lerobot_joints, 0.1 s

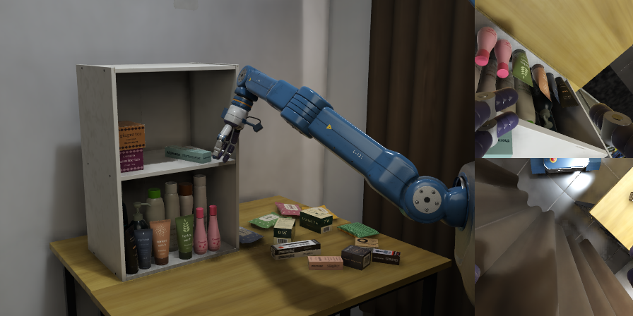R joints 156 -12 44 12 -110 -81, 535 -107 496, 0 0 -100, 0 100 0, 126, tips 0 -75 146, 12 74 147, -12 74 147. L joints 165 54 53 -78 -99 -37, 374 742 344, -26 36 -90, -96 1 28, 62, tips 0 40 145, 12 -39 147, -12 -39 147. Torso joints 612. Camera -1039 422 649, 96 18 -21, 19 -98 0
{"right_j1.pos": 156.1, "right_j2.pos": -11.9, "right_j3.pos": 44.4, "right_j4.pos": 11.6, "right_j5.pos": -109.9, "right_j6.pos": -80.7, "right_grip.pos": 100, "right_thumb_x.pos": 0.0, "right_thumb_y.pos": -74.9, "right_thumb_z.pos": 145.6, "right_index_x.pos": 11.5, "right_index_y.pos": 73.6, "right_index_z.pos": 146.7, "right_middle_x.pos": -11.5, "right_middle_y.pos": 73.6, "right_middle_z.pos": 146.7, "left_j1.pos": 165.1, "left_j2.pos": 53.7, "left_j3.pos": 53.3, "left_j4.pos": -77.9, "left_j5.pos": -99.0, "left_j6.pos": -36.6, "left_grip.pos": 49, "left_thumb_x.pos": 0.0, "left_thumb_y.pos": 39.9, "left_thumb_z.pos": 145.3, "left_index_x.pos": 11.5, "left_index_y.pos": -39.0, "left_index_z.pos": 146.8, "left_middle_x.pos": -11.5, "left_middle_y.pos": -39.0, "left_middle_z.pos": 146.6, "t1.pos": 612.0}

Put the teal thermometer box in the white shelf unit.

{"right_j1.pos": 156.1, "right_j2.pos": -11.9, "right_j3.pos": 44.4, "right_j4.pos": 11.6, "right_j5.pos": -109.8, "right_j6.pos": -80.7, "right_grip.pos": 100, "right_thumb_x.pos": 0.0, "right_thumb_y.pos": -74.9, "right_thumb_z.pos": 145.6, "right_index_x.pos": 11.5, "right_index_y.pos": 73.6, "right_index_z.pos": 146.8, "right_middle_x.pos": -11.5, "right_middle_y.pos": 73.6, "right_middle_z.pos": 146.8, "left_j1.pos": 165.4, "left_j2.pos": 56.1, "left_j3.pos": 59.2, "left_j4.pos": -81.0, "left_j5.pos": -105.1, "left_j6.pos": -34.6, "left_grip.pos": 49, "left_thumb_x.pos": 0.0, "left_thumb_y.pos": 40.1, "left_thumb_z.pos": 145.3, "left_index_x.pos": 11.5, "left_index_y.pos": -39.4, "left_index_z.pos": 146.8, "left_middle_x.pos": -11.5, "left_middle_y.pos": -39.4, "left_middle_z.pos": 146.6, "t1.pos": 611.9}
